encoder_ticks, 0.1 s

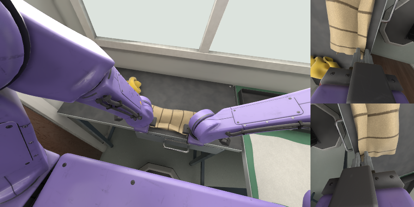R joints 128 29 50 142 -79 -67 37, 325 -96 822, 23 -1 -97, 97 -2 23, 14. L joints 165 -14 33 142 -27 -10 -24, 329 98 823, 23 0 -97, -97 1 -23, 14. Torso joints 657. Base. Head 12 58. Camera 118 14 1358, 52 11 -85, 21 -98 0
3506,2382,2619,3668,1149,1287,2465,14,3930,1889,2425,3663,1743,1935,1778,14,657,0,0,2048,2185,2708

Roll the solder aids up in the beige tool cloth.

3512,2393,2634,3657,1226,1282,2412,14,3916,1948,2422,3660,1754,1869,1770,14,657,0,0,2048,2185,2708
